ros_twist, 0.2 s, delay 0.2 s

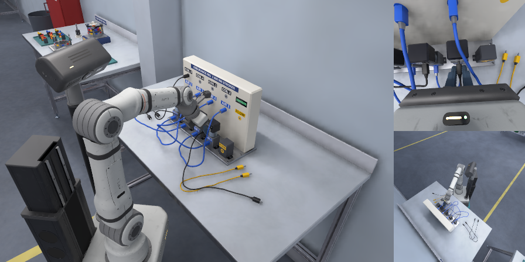R 292 404 112, 35 34 -87, 70 -71 0, 13. Base. Camera 375 -575 811, -9 81 -58, 99 12 0

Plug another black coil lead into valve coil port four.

twist: {linear: {x: 0.024, y: 0.030, z: 0.000}, angular: {x: 0.00, y: 0.00, z: 0.00}}
gripper: {position: 0.000}
cmd_vel: {linear: {x: 0.000, y: 0.000}, angular: {z: 0.00}}
